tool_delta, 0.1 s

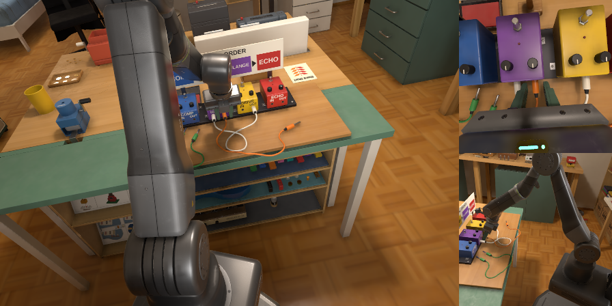R -91 574 770, -6 94 35, 99 0 15, 32. Camera 631, -9 70 71, 99 13 0

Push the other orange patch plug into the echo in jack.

R500501480
